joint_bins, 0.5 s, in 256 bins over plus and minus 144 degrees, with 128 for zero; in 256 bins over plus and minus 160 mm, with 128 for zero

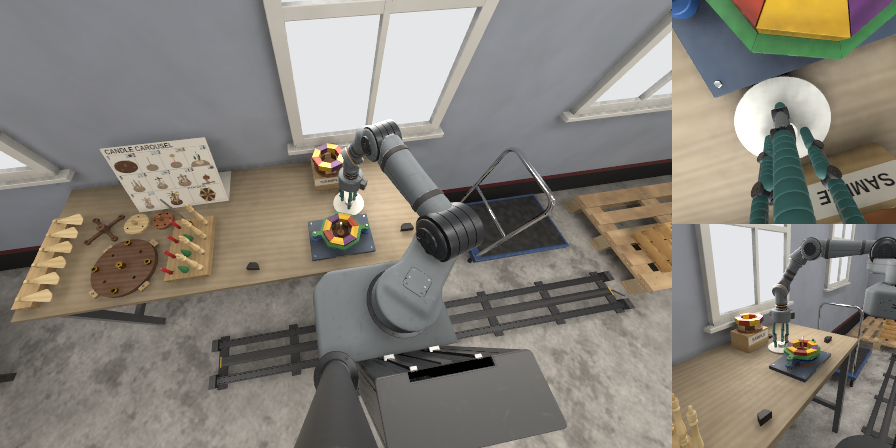R joints 45 -61 81 70 -8 34 162, 585 5 27, -1 0 -100, -41 91 0, 49. Torso joints 904. Base. Camera 3 159 938, 46 -7 -89, -16 -99 0

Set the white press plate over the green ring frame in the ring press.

128 128 128 128 128 128 128 54 128 128 128 128
